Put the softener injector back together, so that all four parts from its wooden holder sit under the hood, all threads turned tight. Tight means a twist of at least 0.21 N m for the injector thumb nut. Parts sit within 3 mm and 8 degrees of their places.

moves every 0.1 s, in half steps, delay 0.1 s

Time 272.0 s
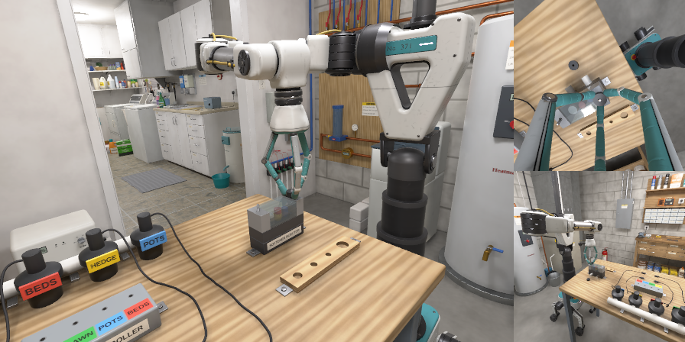C518 R515561406500600500593500463021t500485697i517506699m486511699e469477480

Ri500502499m498499499
Rt500498500i500502500m498500500
Rt500493501i504505500m494502500
Rt500492501i505506500
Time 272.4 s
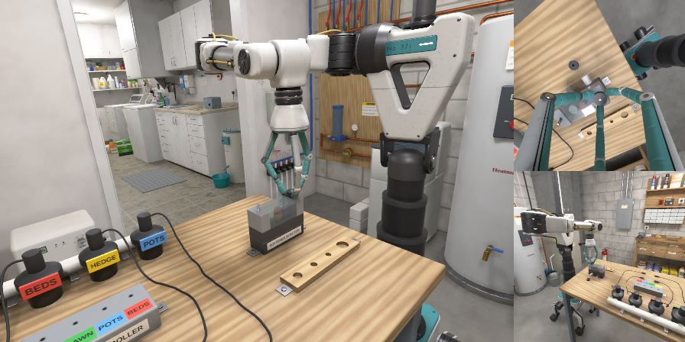C518 R515561406500600500593500462026t500482697i519508699m483512699e469477479

Rt500494501i504505500m495501500
Rt500497501i502502501
Ri500500501
hold
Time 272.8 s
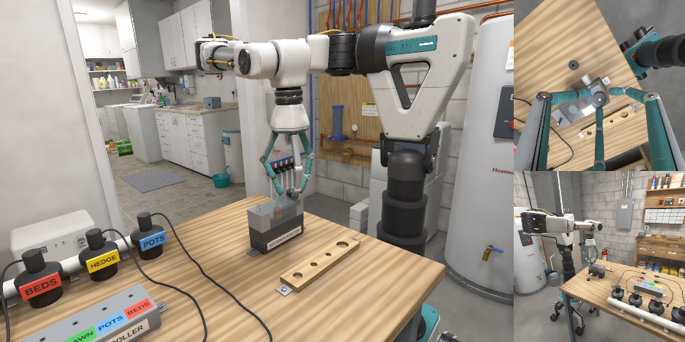C518 R515561406500600500593500462041t500473699i524514700m477513699e469477479

hold
R501478502
R495460504500496500500t500502500i498499500m502499500
R476450516500474500500t500504499i494497498m505497499
R456454528500448500500t500513497i483490495m516491496
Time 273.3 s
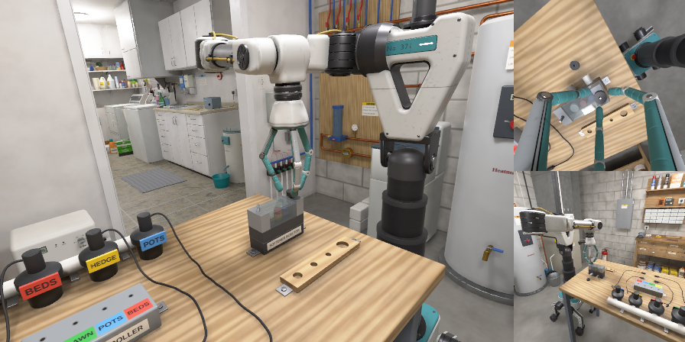C518 R514557406500600500594500465036t500475699i521512699m479512699e469475481

R438474541501418502500t500502500i497498500m502499500
R429492544501398502500t500496502i505503502m495503502
R434514543501388502500t500493502e512514583
R441532536501382502500e510516569
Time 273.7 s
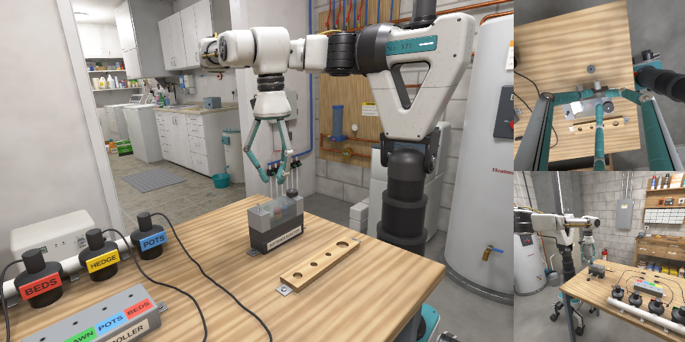C518 R505554412500600500600500506031t500477699i518511699m481511699e470476491

R454550530501380502500
R465564523501380502500
R475578517500382500500
R484588512500390500500
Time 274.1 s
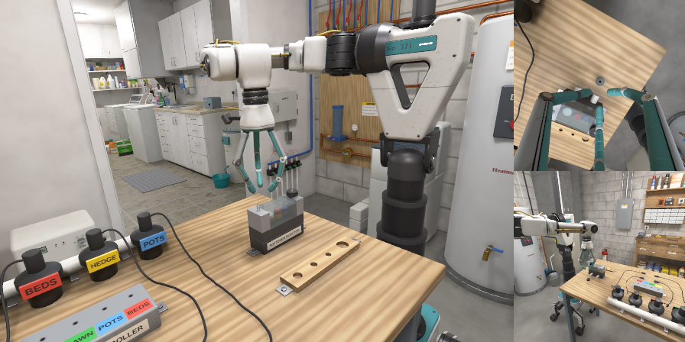C518 R497562417500600500576500565036t500476699i521512699m479512700e471479500

R491584508500416500500
R495570504501446502500
R500544500
hold
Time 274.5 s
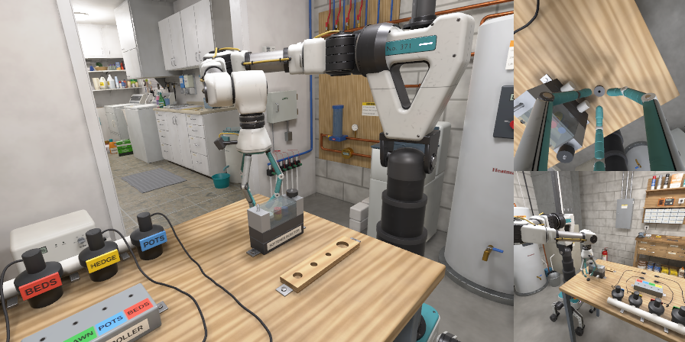C518 R495576418500600501539500592036t500476699i521512699m479512700e471485501

hold
hold
hold
R503514500e499498508
R503530500
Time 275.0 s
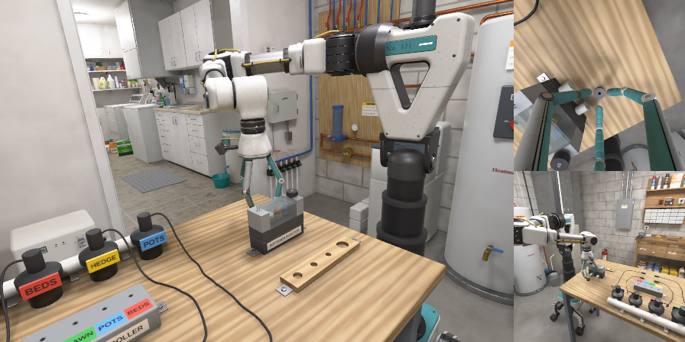C518 R495577418500600500538500592036t500476699i521512699m479512700e471485500

R503540500
R503540500
R503528500
hold
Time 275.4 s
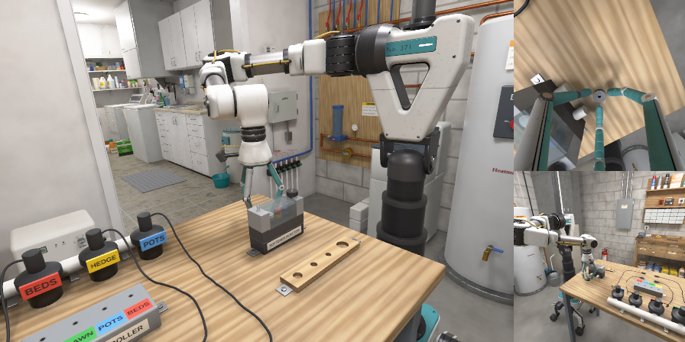C518 R495583418500600501538499592036t500476699i521512699m479512700e471487499

R503504500
Rt500503500i498499500m503498500
Rt500505500i496497500m505497500
Rt500505500
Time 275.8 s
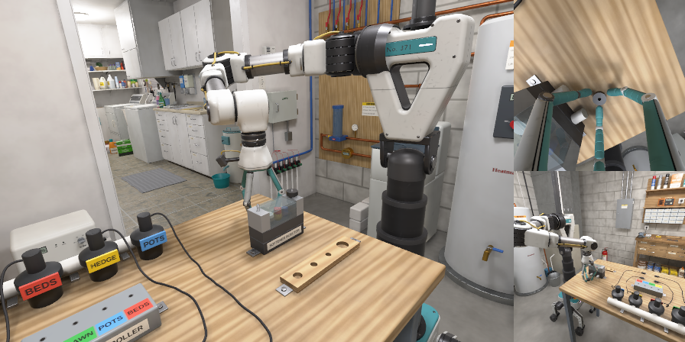C518 R495585418500600500538500592033t500478699i520512699m480511700e471487499

Rt500505500i496497500m505497500
Rt500505500i496498500m505497500
Rt500501500i499500500m501499500
Rt500504499i494497498m506496498
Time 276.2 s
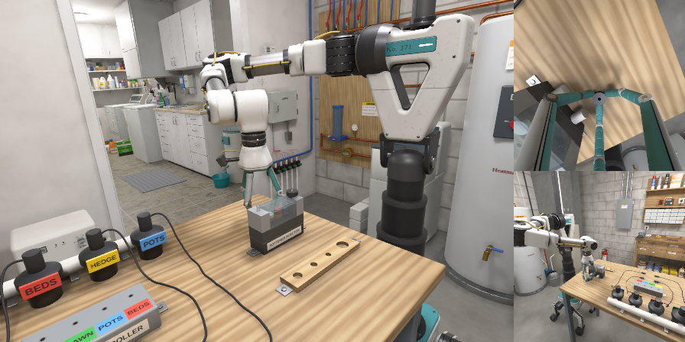C518 R495585418500600500538500592024t500482700i517510700m484509700e471487499

Rt500507497i491494496m509494496
hold
hold
Rm508495497
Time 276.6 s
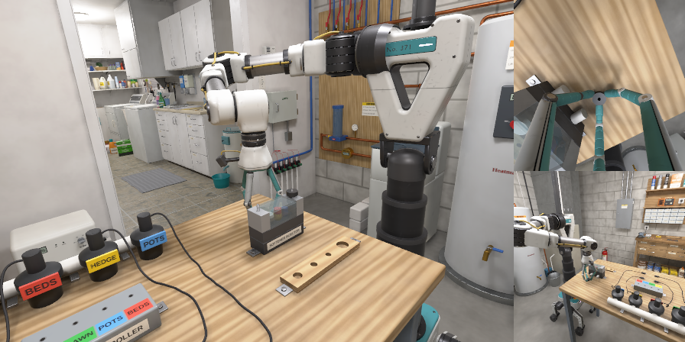C518 R495585418500600500538500592022t500482699i516509699m485509699e471487499

Ri492496498
hold
hold
R504474499
R503450497499496498500
